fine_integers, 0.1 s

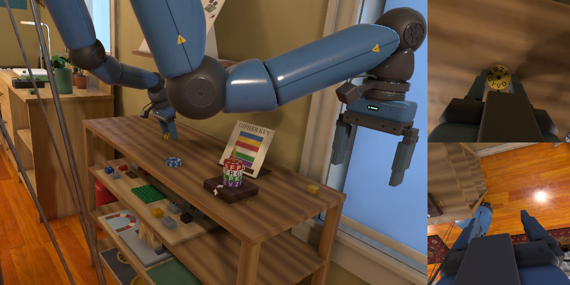R 452 -451 207, 0 0 -100, 0 -100 0, 94. L 576 387 19, 35 0 -94, 1 -100 0, 51. Base. Camera -98 -678 399, 62 72 -31, 77 -63 8
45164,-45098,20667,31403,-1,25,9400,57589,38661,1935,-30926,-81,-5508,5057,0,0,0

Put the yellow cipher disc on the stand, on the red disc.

45165,-45092,20671,31402,-1,28,9400,57435,37908,2908,-30942,484,-5231,4066,7,-9,-3
